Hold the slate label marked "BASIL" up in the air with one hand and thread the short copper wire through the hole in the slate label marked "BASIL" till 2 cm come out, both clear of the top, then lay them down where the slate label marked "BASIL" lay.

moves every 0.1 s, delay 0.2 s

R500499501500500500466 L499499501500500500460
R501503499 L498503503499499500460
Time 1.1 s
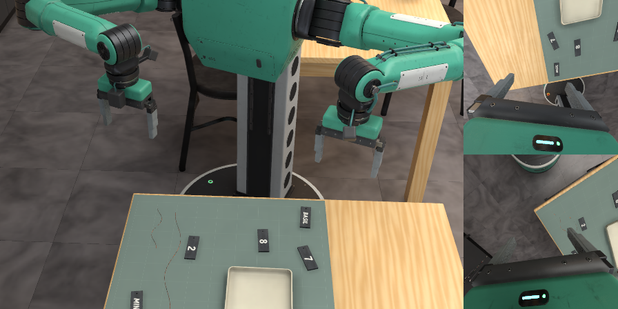C538 R440715539499600501591501458110e379671608 L559716505500600500409500541110e636673556

R503510496 L495509506497498501460
R506521491 L491520511494495502460
R510533484499501500500 L486531516491492502475
R514541480 L483539520488491503500
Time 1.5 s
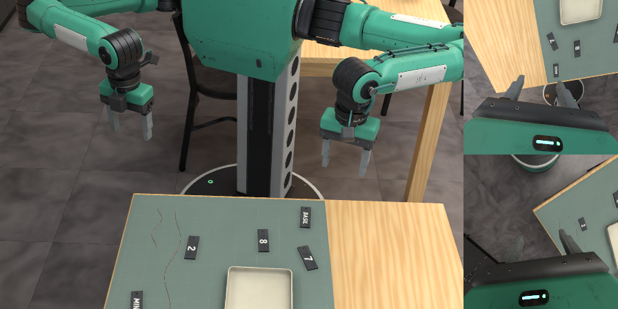C538 R441719537499600501591501458076e381674606 L557720507499600496407500538048e637675557

R515545478500501500500 L482542522487490504500
R514545478500501499500 L482543521488490504500
R514547478499502499500 L482545521488490503500e496508494
R513547480 L483544519489491503500e491505490
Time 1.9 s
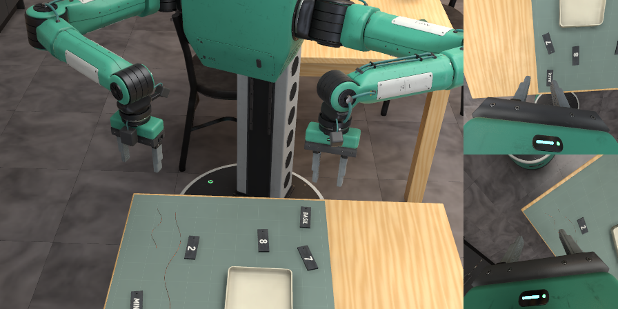C538 R447738527500600501590501457076e388683598 L550738515496598478403502524044e639681558

R512546483 L485542517490493503500
R509538488 L489535513492494503500
R505526492 L493525510495496502500
R502513496499501500500 L496513506497498501500
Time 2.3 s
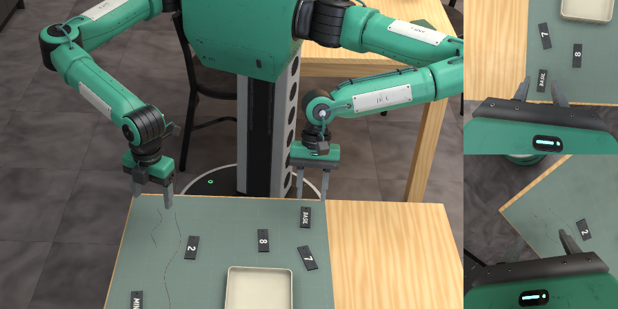C538 R452757519500600501590500456076e395694592 L544756522496593464401501513044e636684554

R501504499
hold
hold
L500499501
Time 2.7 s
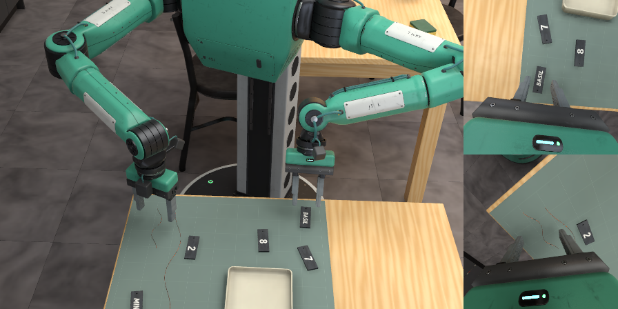C538 R453761518500600500589500455076e397696591 L543760523496592462401500511044e634685552

hold
hold
R499498503 L500498502
hold
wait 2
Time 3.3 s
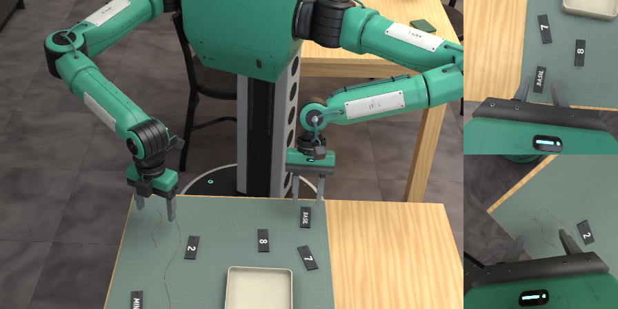C538 R453760518500600500589500455076e396695592 L543760523496592462401500511044e635685553

R500502501500500500460 L499502501
R500505501500500500460 L499506501
R500510501500501500460 L500511501
R501513500500502500478 L500515501500501500500
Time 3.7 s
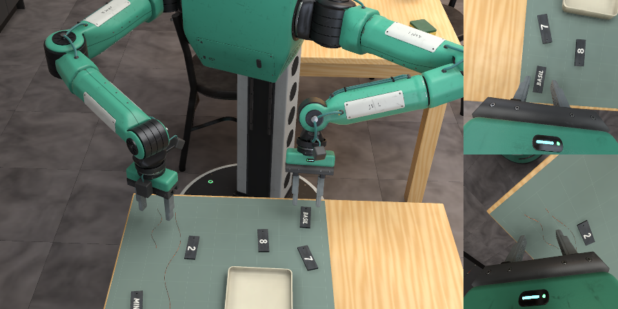C538 R453762518500600500589500455042e397696591 L543761523496592462401500511044e634685552

R501514501 L500515500
R500512501 L500513500
R499509501 L500509501
R500507501 L500507502
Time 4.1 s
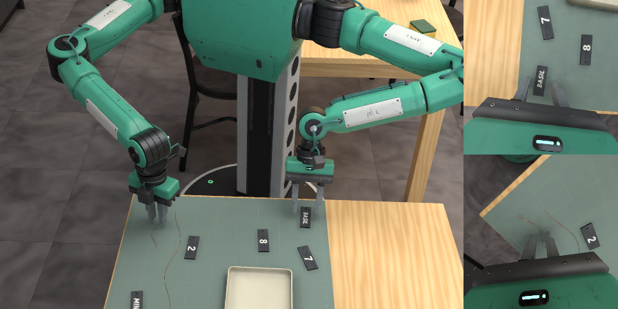C538 R454767518500600500588500453020e398699591 L543767523495592462401500512044e633687551

R500505501 L499504501
L499502501
R499503501
hold
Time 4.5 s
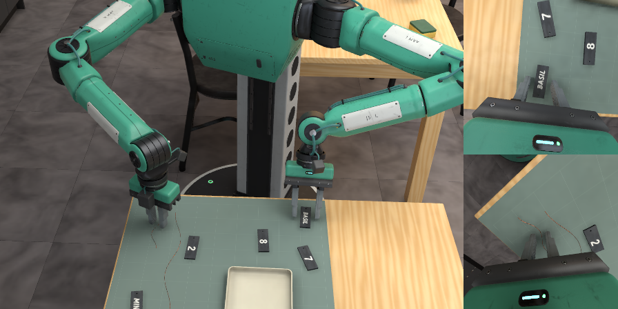C538 R454769518500600500589500453020e398700591 L543769523495592461401500512043e633688551

hold
R500502501500500500480 L499501501501500500460
R500501501 L499500501500500500460
R500500501 L500499501500500500462
Le499496499
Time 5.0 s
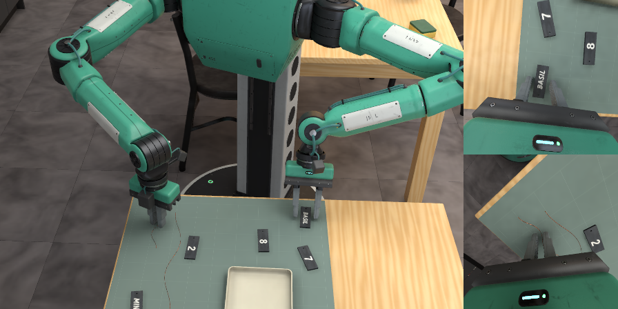C538 R454769518499600500589501453000e398700591 L543769523495592462401500512024e633688551

hold
hold
hold
L499499501
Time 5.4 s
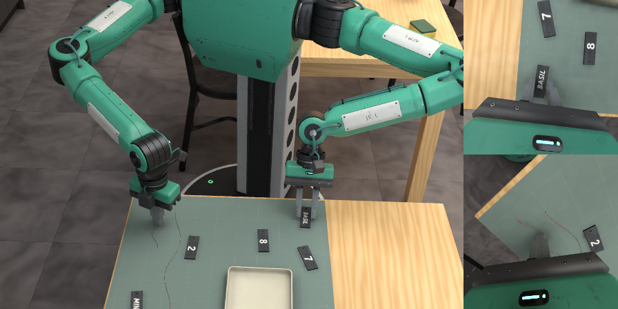C538 R454769518499600500589501453000e398700591 L543769523495592462401500512024e633687551

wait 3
R499496501 L500495501
R499492501500501499500 L500491501
R500485501500502499500 L499485501501499500500
R502481501500504499500 L498481501502496501500
R505483500502508499500 L496484499503492504500
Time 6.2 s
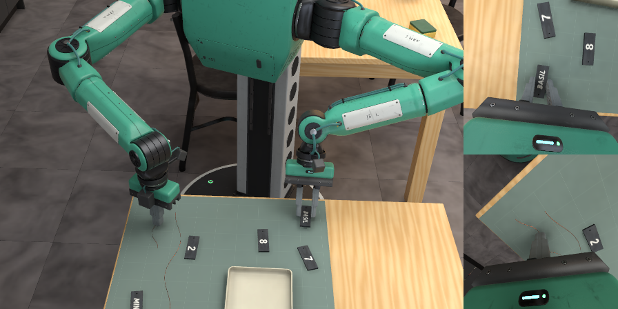C538 R454767518500600501588500453000e398699591 L543767523495592462401500512024e634686551

R507487500504512498500 L494489498505489506500
R509490499505515497500 L492492496507487506500
R510491499505516497500 L491494496507486507500
R511492498505517497500 L491495497507485508500
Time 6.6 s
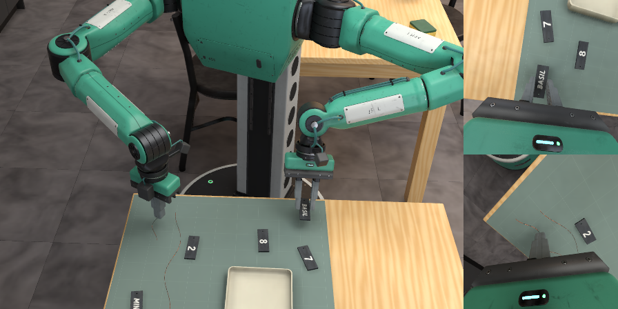C538 R456761517503600504581500441000e400697590 L542762522494594467400494499024e633685551

R511492499505517497500 L491495497507485508500
R510492499505517498500 L491494497507485507500
R510493499505517497500 L491494496507485507500e496496496
R510493498504517497500 L491495497507485507500
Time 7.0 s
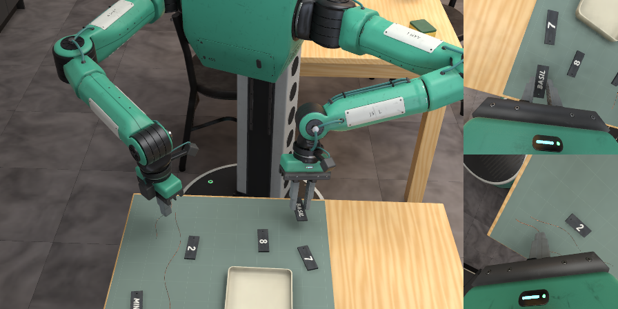C538 R461758516509599510564502423000e404697587 L538760520490597476404484476024e632685550

R511494498504517497500 L491494497507485508500
R511495498505517497500 L491494497508485508500
R511496499505517497500 L491494496508485508500
R511496498505517497500 L490494496507485507500
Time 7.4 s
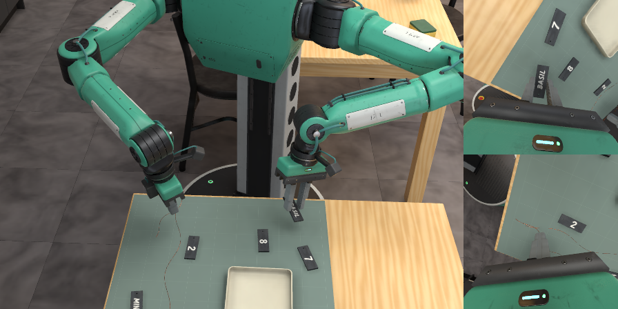C538 R465756515516598514543506410000e407698586 L534758518484597484414478453024e631684549

R511496498505517497500 L490494496507485507500
R511496498505517497500 L491494496507485508500
R510496498505517497500 L491494496507485508500
R510496498505517497500e506500498 L491494496507485507500
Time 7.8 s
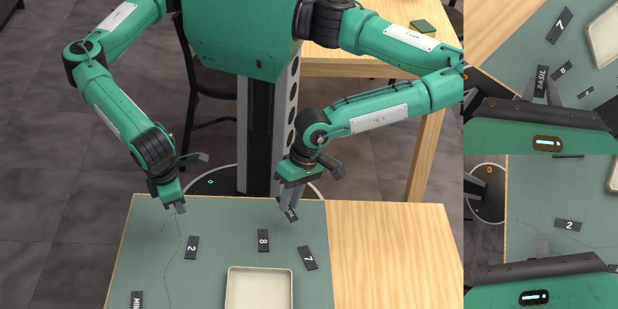C538 R470754513523596517519512403000e410699585 L530756516477597490430476433024e630685548

R511496498505517497500 L490494496508485507500
R511496497504517497500 L490494496507485508500
R511497498504517497500 L491494496507485508500
R510495497505517497500 L491493496507485507500
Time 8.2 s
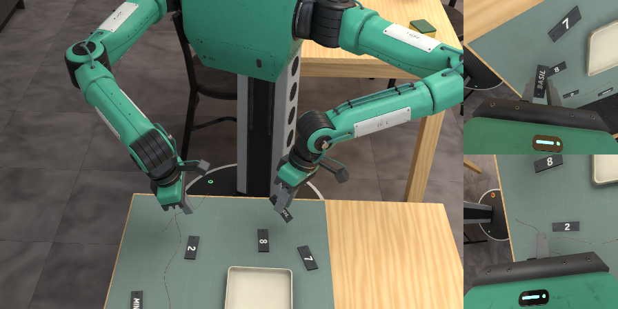C538 R474753512531594517498518402000e411699584 L527754514469595495447478418024e630685548

R511495497505517497500 L490493496507486507500
R510496497505517497500 L490494495507486507500
R510496498505517497500 L491494495507485508500e498499499
R510496497504517497500 L491493495507485508500
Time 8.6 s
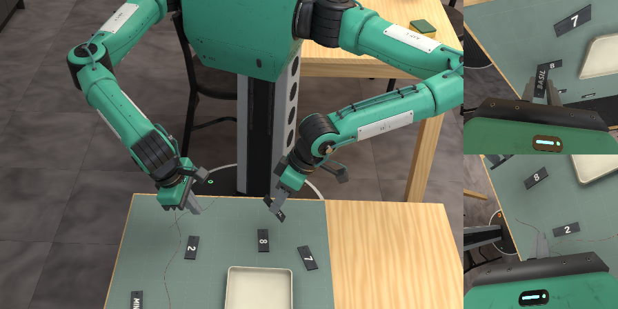C538 R480752510539591514471527408000e412700584 L522751511459591497471484406024e630686548

R511496497504517497500 L491493495507485507500
R510495497505517497500 L490494496507485507500
R511496497505516497500 L491494496507486507500
R513497499503512497500 L493494496505489506500
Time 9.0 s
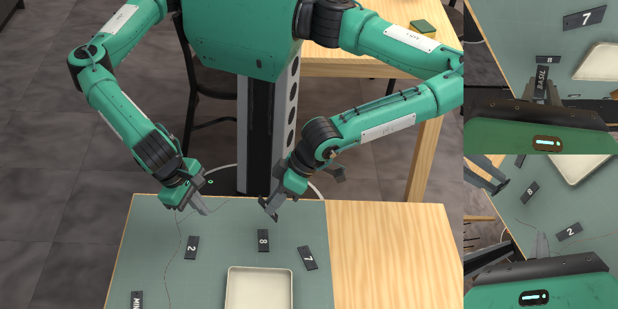C538 R484750508546588509451534420000e412701584 L519749509450587496494493400024e630686548

R515497500502509498500 L495496498504492504500
R516497502501505499500 L497497500502496502500
R515498502
R512499503 L500499501
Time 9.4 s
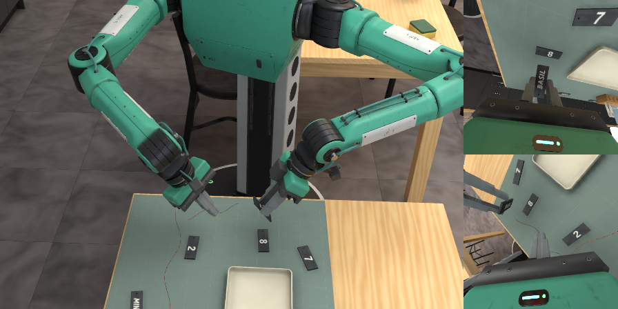C538 R490749507550586506439540431000e414701583 L516748507445583495510500400024e630686548

R508499502500500500500
hold
hold
R499499502
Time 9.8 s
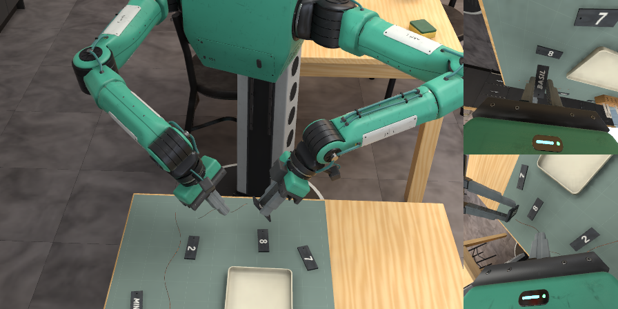C538 R495749508550586506439540432000e416701582 L516748507444583495510500400024e630686548

R500499502
hold
hold
hold
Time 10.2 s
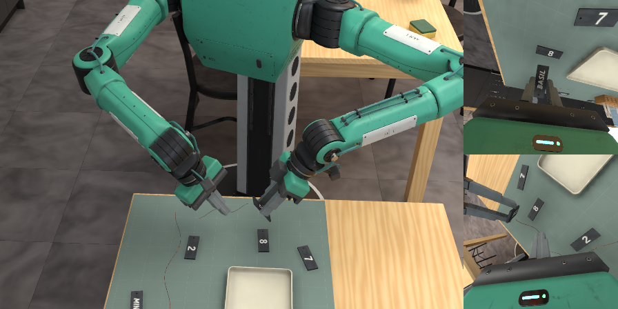C538 R495750508550586506439540432000e416701582 L516748507444583495510500400024e630686548

R500499502
R502500503500501500500
R503501504501501500500
R504500504501501500500
R504499503
R504498503
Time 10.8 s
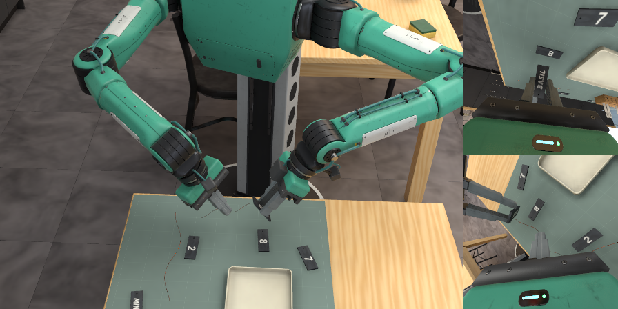C538 R496750508550586506438541433000e416702582 L516748507444583495510500400024e630686548

R503498502
R502497502
R502497502
R503497502
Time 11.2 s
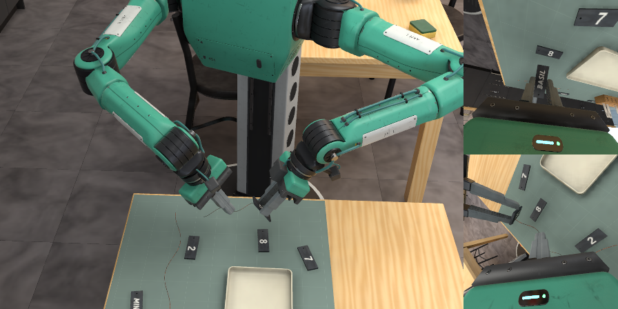C538 R497750509550586506438541433000e416702582 L516748507444583495510500400024e630686548

R504497501
R503497501
R502497501
hold
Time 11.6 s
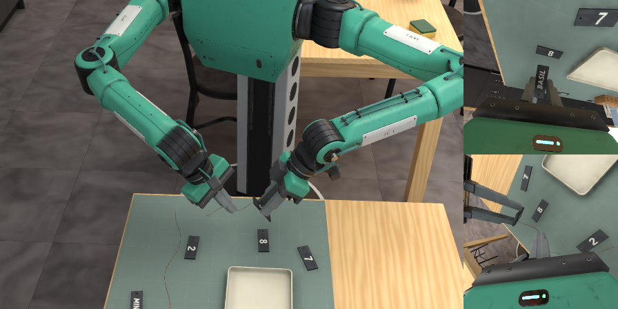C538 R499749509550586506438541433000e417701582 L516748507444583495510500400024e630686548

R500498502
hold
hold
hold
R500499501
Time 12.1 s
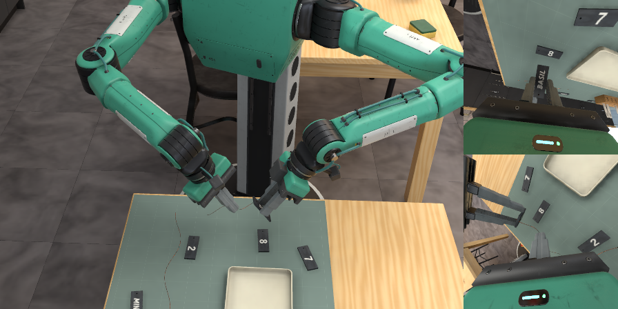C538 R499749509550586506438541433000e418701582 L516748507444583495510500400024e630686548

R501498501
R503497501
R505496502
R506495502
R506495502500501500500
R505495502
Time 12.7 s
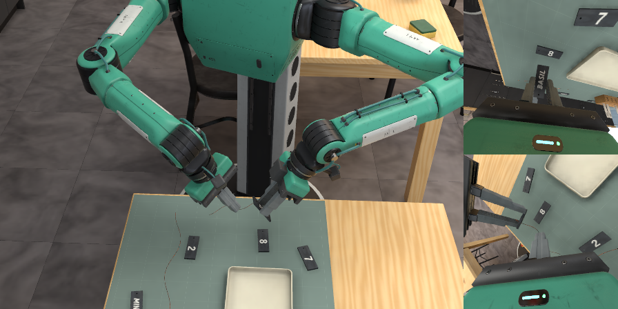C538 R501748509550586506438541433000e419700581 L516748507444583495510500400024e630686548

R505495503
R505495503
R505496503501500500500
R504497502
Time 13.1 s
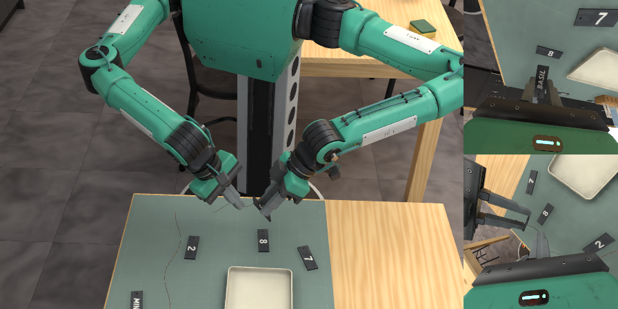C538 R503746509550586506437541434000e420700581 L516748507444583495510500400024e630686548

hold
R500498501
hold
hold
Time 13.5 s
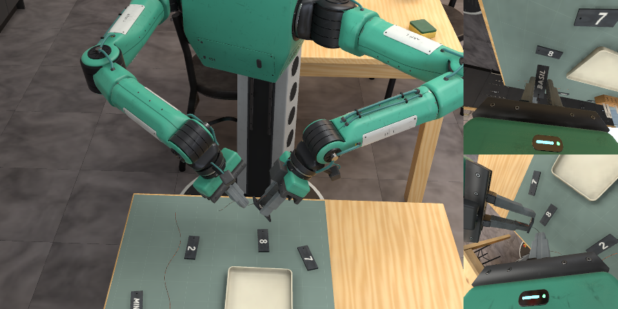C538 R505745509550586506437541434000e421699580 L516748507444583495510500400024e630686548

hold
R503501504 L503500503500499499500
R507503506 L507503505500499498500
R513507510499500499500 L513506509500500496500
R518510513 L519510513501500494500
R521513515500500499500 L523512515501500492500
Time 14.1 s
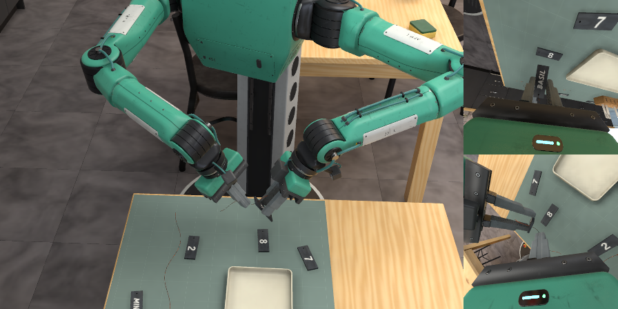C538 R507746511550586506437541434000e421700580 L518749508446584494510500401024e632687550

R523514515 L524512516501500492500
R524515516 L525513515500500492500
R523513516 L524513515501500492500
R519512514 L521512513501500493500
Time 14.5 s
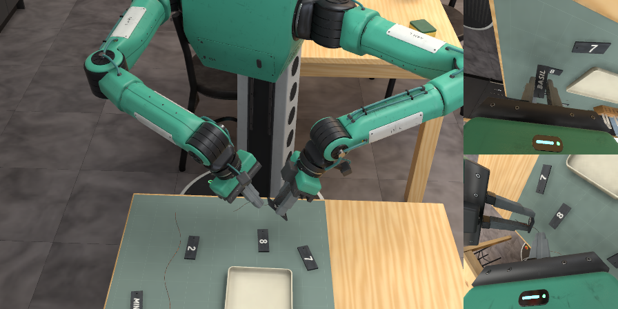C538 R517753516551586506438542434000e424704580 L528754514455589495510500401024e637688554

R515512511 L516511511500500495500
R511510508 L511509508500500496500
R507508506 L507507506
R504506504 L504505504500500498500
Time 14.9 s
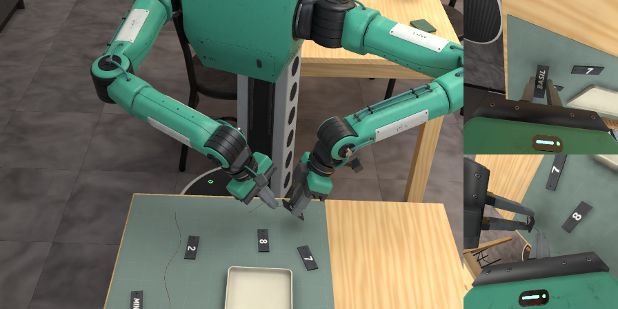C538 R524758521551586506438542434000e427707580 L536760519463593496510500401024e640689558

R502503503 L502503502
L501501502
hold
hold
